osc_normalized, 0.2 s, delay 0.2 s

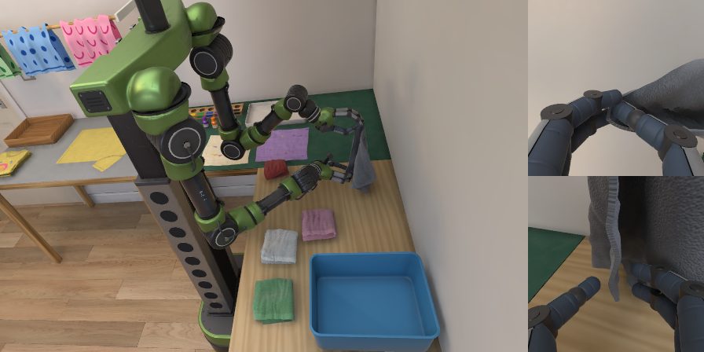R 514 147 108, 83 33 -44, 37 -93 1, 31, tips 0 -25 145, 12 23 147, -12 23 147. L 557 143 333, 98 -14 -14, -15 -5 -99, 0, tips 0 5 142, 12 -3 144, -12 -7 145. Base. Camera 446 -897 1062, -18 73 -66, 98 9 -17

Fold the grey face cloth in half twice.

[0.000, -0.002, -0.006, 0.000, 0.000, 0.000, 0.54, 0.000, 0.010, 0.000, 0.000, -0.016, 0.000, 0.000, -0.014, 0.001, 0.000, 0.000, 0.000, 0.000, 0.000, 0.000, 1.00, 0.000, 0.000, 0.000, 0.000, 0.000, 0.000, 0.000, 0.000, 0.000, 0.000, 0.000, 0.000]
